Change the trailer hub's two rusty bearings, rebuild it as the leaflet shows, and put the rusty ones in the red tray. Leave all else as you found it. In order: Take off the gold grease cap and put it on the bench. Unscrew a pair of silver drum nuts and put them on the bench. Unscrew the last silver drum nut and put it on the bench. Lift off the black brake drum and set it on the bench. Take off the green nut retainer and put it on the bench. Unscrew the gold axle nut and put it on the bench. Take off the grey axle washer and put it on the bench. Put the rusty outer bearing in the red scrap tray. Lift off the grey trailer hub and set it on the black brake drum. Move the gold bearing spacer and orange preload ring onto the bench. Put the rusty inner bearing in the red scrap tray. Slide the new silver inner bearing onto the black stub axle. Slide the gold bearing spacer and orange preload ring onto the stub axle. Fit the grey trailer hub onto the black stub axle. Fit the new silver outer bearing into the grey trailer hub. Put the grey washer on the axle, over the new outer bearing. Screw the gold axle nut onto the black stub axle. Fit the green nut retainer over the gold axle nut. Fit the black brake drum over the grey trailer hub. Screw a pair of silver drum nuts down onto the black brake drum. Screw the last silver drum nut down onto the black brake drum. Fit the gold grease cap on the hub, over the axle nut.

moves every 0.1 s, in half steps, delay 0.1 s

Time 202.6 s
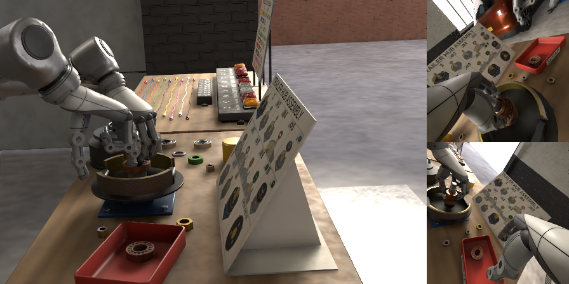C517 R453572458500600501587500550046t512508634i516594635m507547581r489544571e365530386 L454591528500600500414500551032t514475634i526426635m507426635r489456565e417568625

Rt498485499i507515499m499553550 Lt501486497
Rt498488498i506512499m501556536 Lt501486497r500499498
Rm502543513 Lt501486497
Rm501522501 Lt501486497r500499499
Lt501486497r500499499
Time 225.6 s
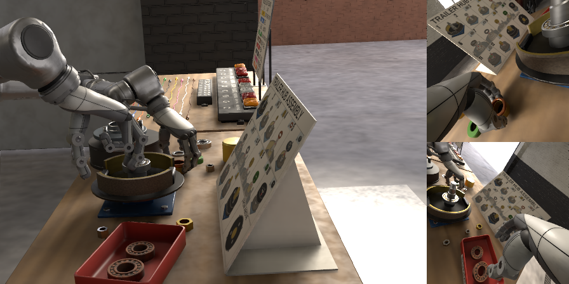C517 R453572457500600500587500549061t512512634i525590635m507590635r489543572e365530386 L474616573499600500414499551034t514476634i526425635m507425635r489457571e396579653

Lt501486497i499508499m500507498r500500497
Lt501486497r500500497
Lt501486497r500500497
Lt501486497r500500497
Lt501486497r500499497
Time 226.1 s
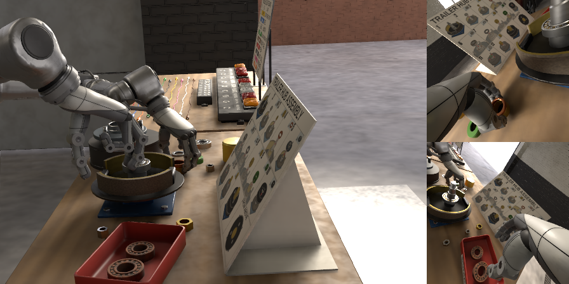C517 R453572457500600500587500549061t512512634i525590635m507590635r489543572e365530386 L474616573499600500414499551032t514475634i525426636m507426635r489456566e396579653

L499498501t501486497r500499497
L499498504t501486497r500499497
Lt501486497
Lt501486497r500499498
Lt501486497
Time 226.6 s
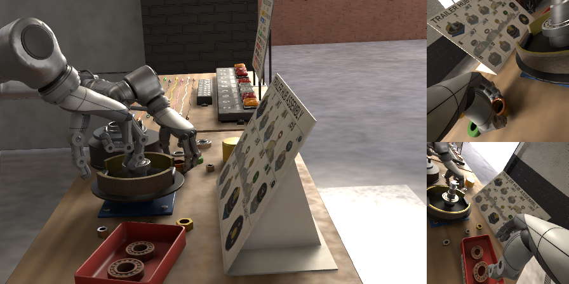C517 R453572457500600500587500549061t512512634i525590635m507590635r489543572e365530386 L474616573499600500414499551032t514475634i525426636m507426635r489455562e396579653

Lt501486497r500498499
Ri500501500m500499500 Lt501486497
Rt499495501i498507501m499487495 Lt501486497
Rt498487501i495515501m498468479 Lt501486497
Rt497481500i493519499m499461458 Lt501486497
Rt497483499i493515498m501472456 Lt501486497
Lt501486497
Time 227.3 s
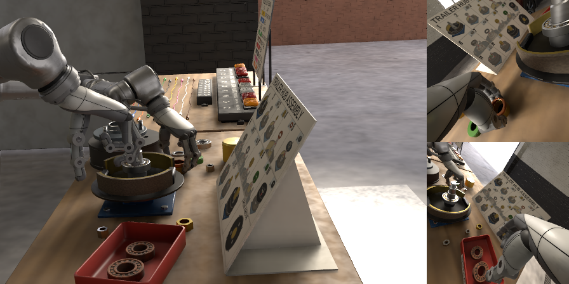C517 R453572457500600500587500549065t510500635i521604636m505558614r489543572e365530386 L474616573499600500414499551032t514475634i525426636m507426635r489453560e396579653

Lt501486497
Rm500499494 Lt501486497
Rm500500495 Lt501486497
Lt501486497
Lt501486497
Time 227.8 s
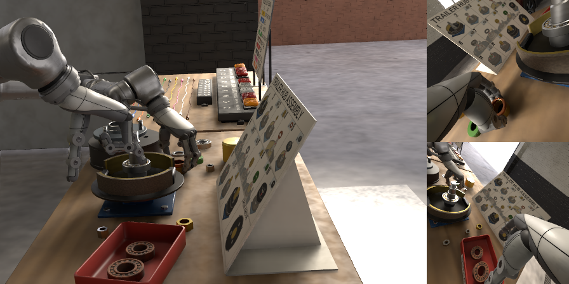C517 R453572457500600500587500549073t509490633i517612634m506547582r489543572e365530386 L474616573499600500414499551032t514475634i525426636m507426635r489453560e396579653

L497492500t501486497
L497470497t501486497
L496440496t501486497
L491408483t501486497
L485388469t501486497
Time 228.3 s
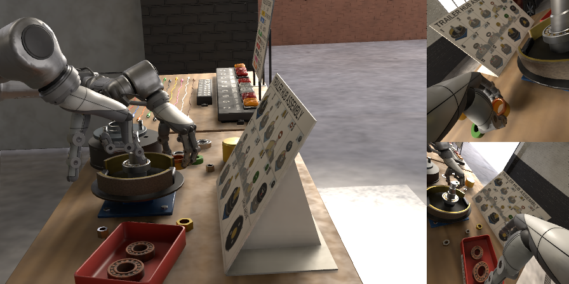C517 R453573457500600500587500549073t509490633i517612634m507547580r489543572e365530386 L473610573500600500414500551032t514475634i525426636m507426635r489453560e396576653

L476380450t501486497
L470388436t501486497
L464398422t501486497e545444449
L460408412t501486497e547444442
L455418402t501486497e548448432
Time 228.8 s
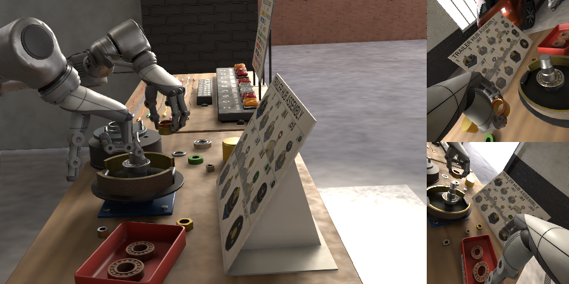C517 R453572457500600500587500549073t509490633i517612634m507547580r489543572e365530386 L468583559500600500414500551032t514475634i525426636m507426635r489453560e405562646

L454430398t501486497e548456424
L455448399t501486497e543464422
L458466408t501486497
L467490430t501486497
L476510453t501486497
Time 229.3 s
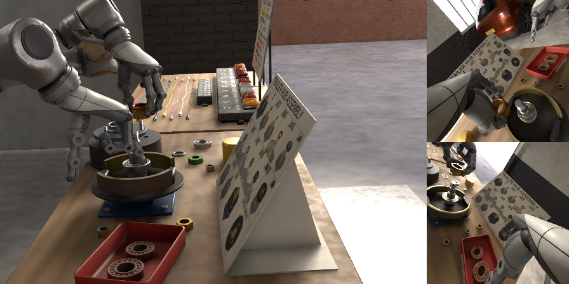C517 R453572457500600500587500549073t509490633i517612634m507547580r489543572e365530386 L457568534499600501414499551032t514475634i525426636m507426635r489453560e416551628

L487528479t501486497
L494534494t501486497
L497538503t501486497
L497540503t501486497
L497542503t501486497
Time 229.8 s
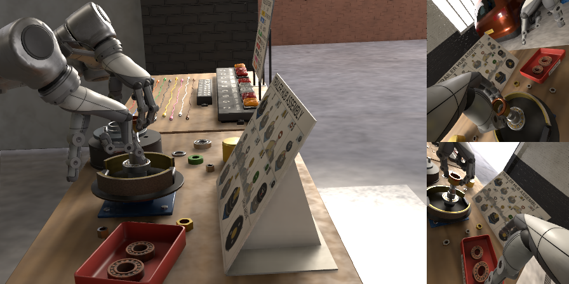C517 R453573457500600500587500549073t509490633i517612634m507547580r489543572e365530386 L454574527499600500414499551032t514475634i525426636m507426635r489453560e418554623

L499544501t501486497
L499546501t501486497
L497546503t501486497
L497542503t501486497
L499536501t501486497
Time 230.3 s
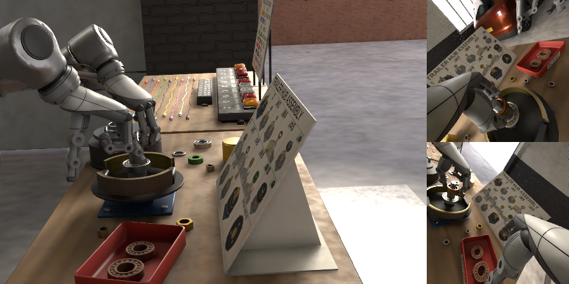C517 R453573457500600500587500549073t509490633i517612634m507547580r489543572e365530386 L454586528499600500414499551032t514475634i525426636m507426635r489453560e417563625

L499522501t501486497
Lt501486497
Lt501486497
Lt501486497
Lt501486497
Lt501486497
Lt501486497
Lt501486497
Lt501486497
Lt501486497
Lt501488498i500506499m499505499
Lt500495499i500503499m500502499
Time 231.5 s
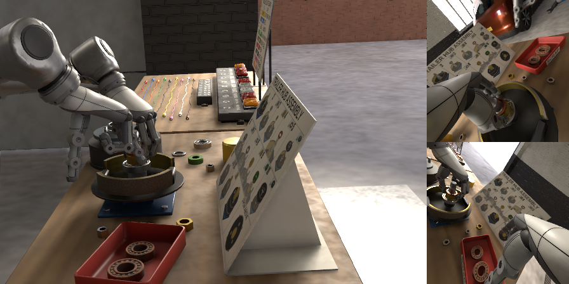C517 R453573457500600500587500549073t509490633i517612634m507547580r489543572e365530386 L454591528499600500414499551032t514475634i525426636m507426635r489453560e417566625

L499498501500498500500t500501500i499500500m501500500
Li499499500m500499500
Lm500499500
Lt500501500i500499500m500499500
L497496503t500502500i500497500m500498500
L497478503t499506500i500493500m500493500r500501502
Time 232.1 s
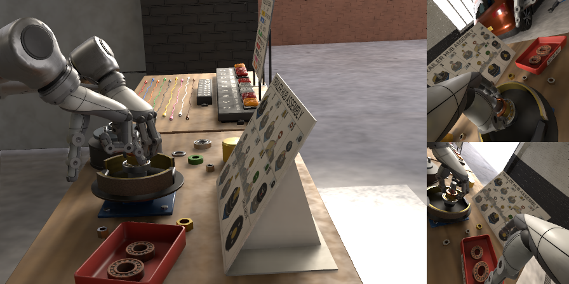C517 R453573457500600500587500549073t509490633i517612634m507547580r489543572e365530386 L454591527499600500414499550037t514477634i525424636m507424635r489453560e417566625

L497452503499502499500t499508500i500490500m500490500r500502505
L497428500t499505500r500501506
L497416500r500501506
L497410500r500501505
L499412501r500502504
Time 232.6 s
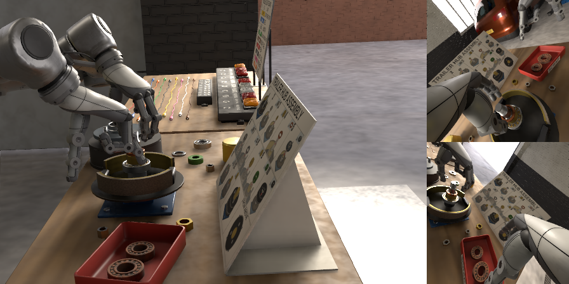C517 R453573457500600500587500549073t509490633i517612634m507547580r489543572e365530386 L454576527500600500414500551054t513484634i525414636m507414635r489455567e418558624

L499426501r500501503e501450490
L497444503e500460492
L497468503
L497486503
hold
